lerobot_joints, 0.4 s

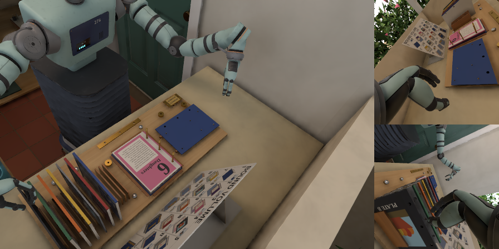R joints 45 80 0 49 165 -129 -59, 500 -552 201, 40 16 -90, 6 98 20, 9, tips 12 28 104, 18 50 105, 3 50 105. L joints 76 13 22 66 81 -137 4, 660 174 168, 0 0 -100, -53 85 0, 39, tips 12 -14 104, 18 -65 105, 4 -65 106. Torso joints 181. Base. Camera 910 -554 858, -29 55 -78, 81 58 10
{"right_j1.pos": 45.0, "right_j2.pos": 79.6, "right_j3.pos": 0.2, "right_j4.pos": 48.8, "right_j5.pos": 164.8, "right_j6.pos": -129.1, "right_j7.pos": -59.2, "right_grip.pos": 11, "right_thumb_x.pos": 12.2, "right_thumb_y.pos": 28.3, "right_thumb_z.pos": 104.2, "right_index_x.pos": 17.6, "right_index_y.pos": 50.3, "right_index_z.pos": 105.4, "right_middle_x.pos": 3.5, "right_middle_y.pos": 50.0, "right_middle_z.pos": 105.1, "left_j1.pos": 75.5, "left_j2.pos": 13.4, "left_j3.pos": 21.7, "left_j4.pos": 65.7, "left_j5.pos": 80.6, "left_j6.pos": -136.5, "left_j7.pos": 3.8, "left_grip.pos": 49, "left_thumb_x.pos": 12.3, "left_thumb_y.pos": -13.6, "left_thumb_z.pos": 104.0, "left_index_x.pos": 17.7, "left_index_y.pos": -65.5, "left_index_z.pos": 105.2, "left_middle_x.pos": 3.6, "left_middle_y.pos": -65.5, "left_middle_z.pos": 105.6, "t1.pos": 181.1, "forward.pos": 0.0, "left.pos": 0.0, "turn_left.pos": 0.0}

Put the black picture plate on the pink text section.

{"right_j1.pos": 44.7, "right_j2.pos": 77.4, "right_j3.pos": 2.4, "right_j4.pos": 47.2, "right_j5.pos": 162.3, "right_j6.pos": -131.7, "right_j7.pos": -59.2, "right_grip.pos": 11, "right_thumb_x.pos": 12.2, "right_thumb_y.pos": 28.3, "right_thumb_z.pos": 104.2, "right_index_x.pos": 17.6, "right_index_y.pos": 50.4, "right_index_z.pos": 105.3, "right_middle_x.pos": 3.5, "right_middle_y.pos": 50.0, "right_middle_z.pos": 105.2, "left_j1.pos": 75.7, "left_j2.pos": 13.5, "left_j3.pos": 21.7, "left_j4.pos": 65.8, "left_j5.pos": 80.9, "left_j6.pos": -136.9, "left_j7.pos": 4.2, "left_grip.pos": 49, "left_thumb_x.pos": 12.4, "left_thumb_y.pos": -13.4, "left_thumb_z.pos": 104.0, "left_index_x.pos": 17.7, "left_index_y.pos": -65.7, "left_index_z.pos": 105.2, "left_middle_x.pos": 3.6, "left_middle_y.pos": -65.7, "left_middle_z.pos": 105.6, "t1.pos": 180.0, "forward.pos": 0.0, "left.pos": -0.1, "turn_left.pos": 0.0}
